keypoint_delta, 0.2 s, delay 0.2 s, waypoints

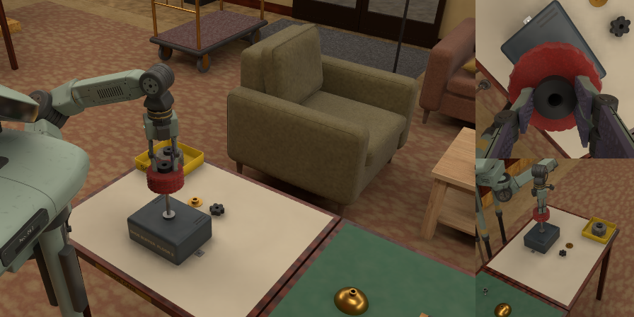R -195 773 1143, 0 100 0, 96 0 28, 40. Base. Camera 1047, 0 55 83, 100 -1 0

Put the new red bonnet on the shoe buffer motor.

R500540500538500511462500489 B499500500
